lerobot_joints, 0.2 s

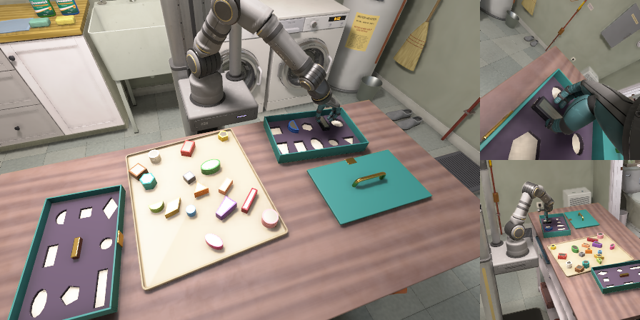R joints -20 27 28 106 27 24 -64, 347 382 903, 1 -1 -100, 11 99 -1, 32, tips 13 17 104, 20 62 105, 6 62 105. Torso joints 524. Base. Camera 905 -142 1478, -61 21 -76, 31 95 2
{"j1.pos": -20.0, "j2.pos": 27.5, "j3.pos": 28.2, "j4.pos": 105.7, "j5.pos": 26.8, "j6.pos": 23.6, "j7.pos": -63.9, "grip.pos": 40, "thumb_x.pos": 12.6, "thumb_y.pos": 16.9, "thumb_z.pos": 104.5, "index_x.pos": 20.1, "index_y.pos": 61.8, "index_z.pos": 105.5, "middle_x.pos": 5.8, "middle_y.pos": 61.8, "middle_z.pos": 105.3, "t1.pos": 524.3, "forward.pos": 0.0, "left.pos": 0.0, "turn_left.pos": 0.0}

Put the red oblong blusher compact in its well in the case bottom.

{"j1.pos": -11.8, "j2.pos": 20.1, "j3.pos": 31.7, "j4.pos": 112.1, "j5.pos": 31.4, "j6.pos": 26.5, "j7.pos": -68.9, "grip.pos": 55, "thumb_x.pos": 12.6, "thumb_y.pos": 10.6, "thumb_z.pos": 104.4, "index_x.pos": 20.1, "index_y.pos": 67.7, "index_z.pos": 105.4, "middle_x.pos": 5.8, "middle_y.pos": 67.7, "middle_z.pos": 105.3, "t1.pos": 524.3, "forward.pos": -0.1, "left.pos": 0.0, "turn_left.pos": 0.0}
